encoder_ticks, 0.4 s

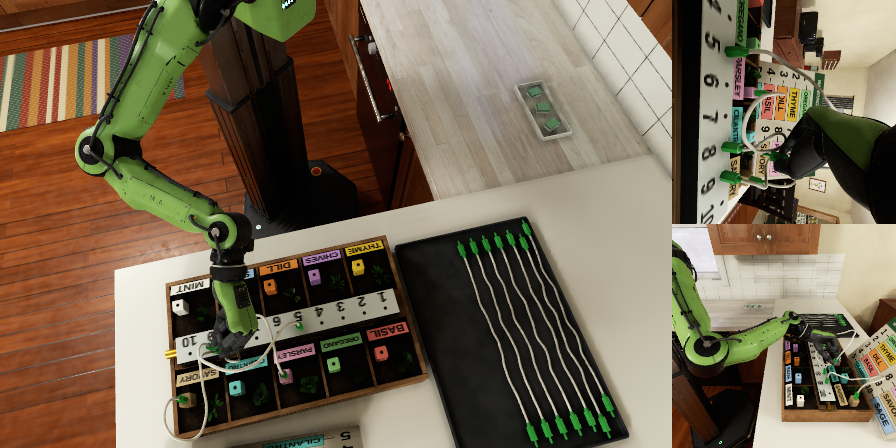R joints -9 62 105 -66 13, 454 -582 1107, -4 -80 -59, 100 -6 2, 0, tips 15 36 124, 16 58 126, 7 45 63, -10 43 56. Torso joints 875. Base. Camera 725 -534 1934, -30 31 -90, 75 66 -2
1947,2750,3246,1299,2201,0,15,36,124,16,58,126,7,45,63,-10,43,56,875,0,0,2048

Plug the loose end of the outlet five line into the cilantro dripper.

2035,2681,3036,1536,2181,0,17,55,118,19,40,118,7,44,63,-10,42,56,875,0,0,2048
